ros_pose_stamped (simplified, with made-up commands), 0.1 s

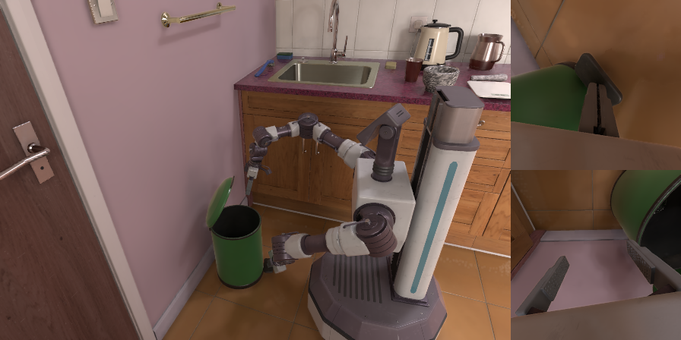R 631 -326 402, 25 2 -97, -12 99 -1, 104. L 495 -134 46, 49 -35 -80, -46 67 -58, 2. Camera 215 979 1340, 24 -82 -52, -97 -25 -5
right_pose: {position: {x: 0.6312, y: -0.3263, z: 0.4022}, orientation: {x: -0.061, y: 0.990, z: 0.003, w: 0.124}}
right_gripper: {position: 0.1038}
left_pose: {position: {x: 0.4955, y: -0.1344, z: 0.0456}, orientation: {x: -0.310, y: 0.897, z: -0.258, w: 0.183}}
left_gripper: {position: 0.0016}

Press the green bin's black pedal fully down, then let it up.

right_pose: {position: {x: 0.6312, y: -0.3257, z: 0.4018}, orientation: {x: -0.061, y: 0.990, z: 0.002, w: 0.124}}
left_pose: {position: {x: 0.4804, y: -0.1376, z: 0.0807}, orientation: {x: -0.310, y: 0.897, z: -0.258, w: 0.182}}
left_gripper: {position: 0.0392}
